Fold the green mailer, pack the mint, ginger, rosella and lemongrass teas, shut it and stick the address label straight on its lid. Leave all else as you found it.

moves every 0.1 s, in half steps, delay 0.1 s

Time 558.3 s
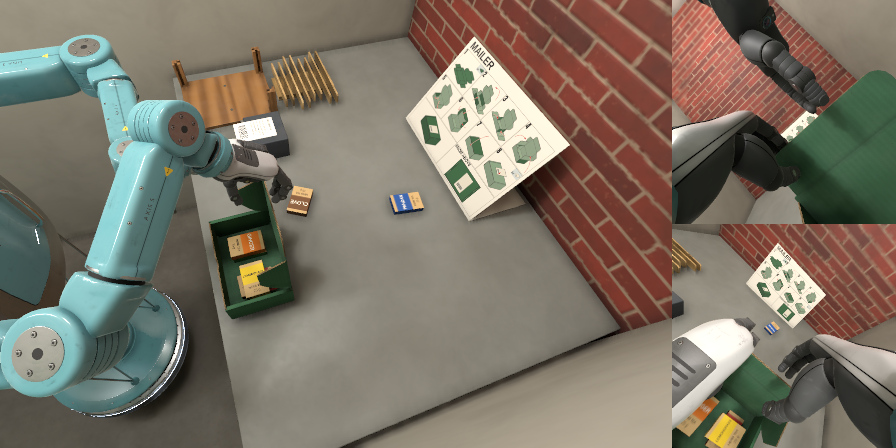C560 R471634340490599497594510531048t515515625i521578625m504578625e428611271 L469644361561577520427564476014t515469624i521440625m504439625e384622409

Lt500496500i500505500m500504500
Lt500496500i500505500m500505500
Lt500501500i500500499m500505500
L500500500i500499499m500505500
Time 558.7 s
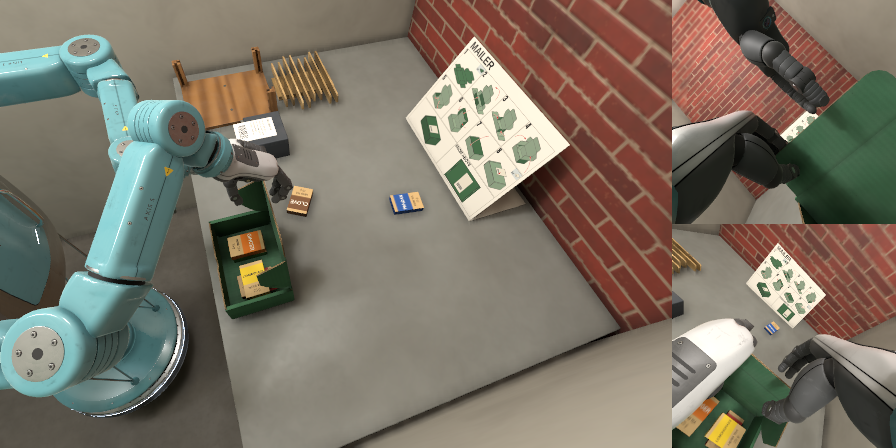C560 R471634340490599497594510531048t515515625i521578625m504578625e428611271 L469644361561577520427564475008t515467625i521443626m504445625e384622409

Lt500498499i500503499m500499500
Lt501487497i500510498m500502499
Lt502477492i499516494m500505496
Lt503471488i498519491m500508495
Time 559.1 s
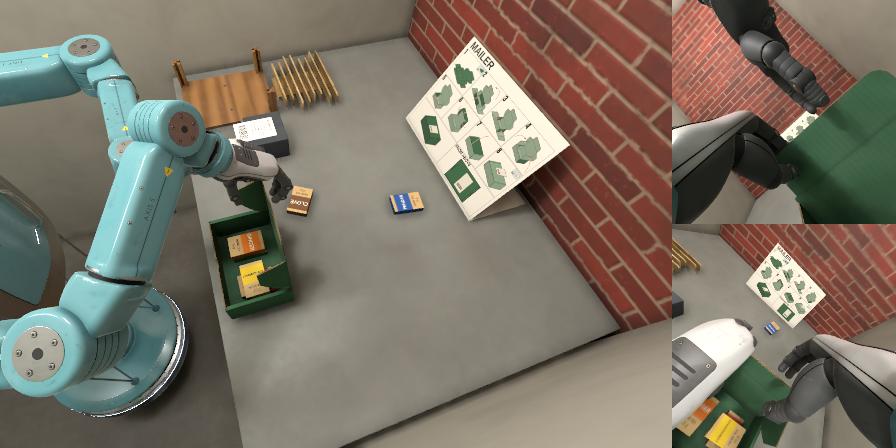C560 R471634340490599497594510531048t515515625i521578625m504578625e428611271 L469644361561577520427564475004t516465624i521446625m504447625e384622409

Lt503473488i498516492
L490504497504500492500i497514494
L471510491507500478500m501507497
L457518485510500469500t502475489m501508496
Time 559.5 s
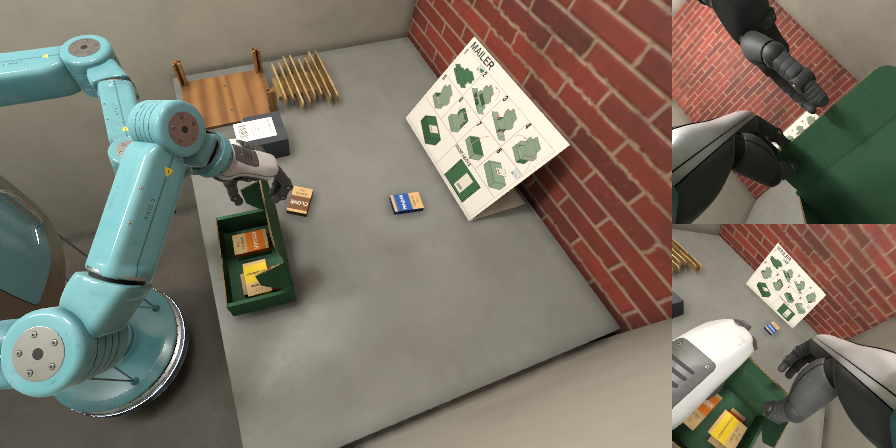C560 R471634340490599497594510531048t515515625i521578625m504578625e428611271 L468644361563574521429567476000t515462623i521448624m503447624e384623409

L455520486513500464500i501516493
L462524488513500464500e499528492
L471530489511500464500e502528487
R500518500 L480536490512500466500e500540483
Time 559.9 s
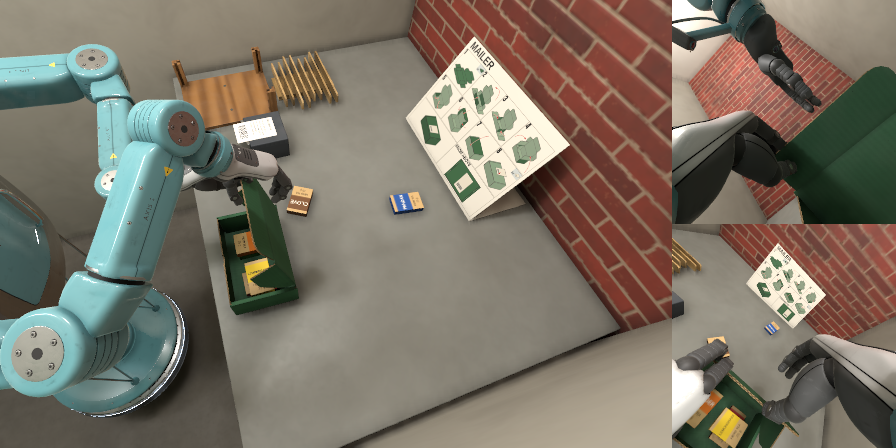C560 R471634340491599497594510531048t515515625i521578625m504578625e428611271 L460647358580554527449584482000t515461623i524449625m503447624e383629408

R503552501 L487542494514500466500e496558482
R503572501t500503500i500498500m500499500 L493542498514500466500e492566482
R503572501t500507499i500496499m500498499 L497548499512500466500t503479491i495516492m501510495e489570480
R503564501t500502500i500499500m500499500 L504550501512498468500i494518491m502511494e486570477
